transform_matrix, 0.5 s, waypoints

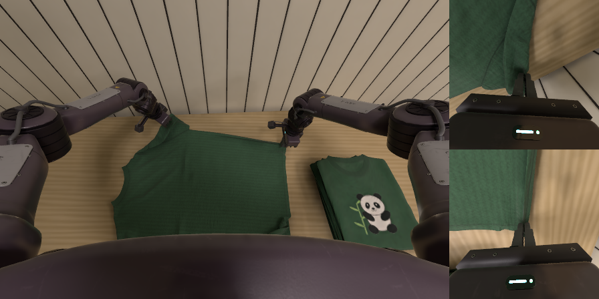R 593 -265 30, 12 1 -99, 99 0 12, 2. L 686 270 69, 36 -3 -93, 56 81 19, 3. Base. Head 0 58. Camera 127 0 734, 53 0 -85, 0 -100 0
right matrix: -0.004 0.993 0.120 0.593 1.000 0.003 0.006 -0.265 0.006 0.120 -0.993 0.030; gripper: 0.002
left matrix: -0.748 0.559 0.358 0.686 0.589 0.807 -0.030 0.270 -0.306 0.189 -0.933 0.069; gripper: 0.003
base: 0.000 0.000 0.000
head: -0.003 1.012

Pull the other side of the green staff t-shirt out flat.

right matrix: -0.006 0.988 0.157 0.605 1.000 0.005 0.004 -0.267 0.003 0.157 -0.988 0.028; gripper: 0.003
left matrix: -0.750 0.506 0.426 0.704 0.554 0.832 -0.014 0.282 -0.362 0.226 -0.905 0.063
base: -0.001 0.000 0.000
head: -0.005 1.011
